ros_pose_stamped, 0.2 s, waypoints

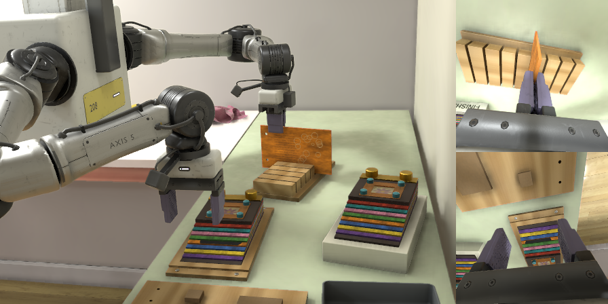R 407 -375 143, 0 0 -100, -100 0 0, 70. L 455 189 130, 0 0 -100, 24 97 0, 2. Base. Camera 690 -1206 524, -24 92 -30, 97 23 -6
right_pose: {position: {x: 0.4073, y: -0.3749, z: 0.1428}, orientation: {x: -0.706, y: 0.708, z: -0.001, w: 0.001}}
right_gripper: {position: 0.0700}
left_pose: {position: {x: 0.4553, y: 0.1886, z: 0.1300}, orientation: {x: -0.123, y: -0.992, z: -0.001, w: 0.001}}
left_gripper: {position: 0.0023}
base: {forward: 0.0000, left: 0.0000, turn_left: 0.000}

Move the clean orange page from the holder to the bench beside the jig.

right_pose: {position: {x: 0.4075, y: -0.3749, z: 0.1428}, orientation: {x: -0.706, y: 0.708, z: -0.001, w: 0.001}}
left_pose: {position: {x: 0.4560, y: 0.1879, z: 0.1560}, orientation: {x: -0.128, y: -0.992, z: -0.001, w: 0.001}}
left_gripper: {position: 0.0000}
base: {forward: 0.0002, left: 0.0000, turn_left: 0.000}
